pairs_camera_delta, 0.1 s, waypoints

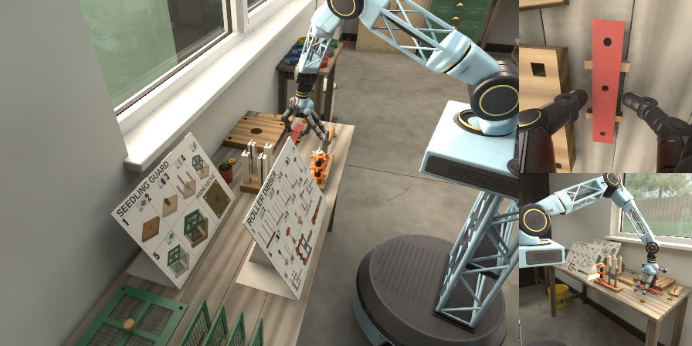R 175 -201 1615, -6 77 64, 94 26 -22, 45, tips 0 -36 176, 30 125 157, 0 33 178, -30 124 157. Camera 877, -3 -79 -61

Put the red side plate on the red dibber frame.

position x=-1 y=+8 z=+5 rotation rx=+0.1 ry=-0.1 rz=+0.1 grip=-13 thumb thumb_x=+0 thumb_y=+7 thumb_z=+0 index index_x=+0 index_y=+0 index_z=+0 middle middle_x=+0 middle_y=-5 middle_z=+0 ring ring_x=+0 ring_y=+0 ring_z=+0
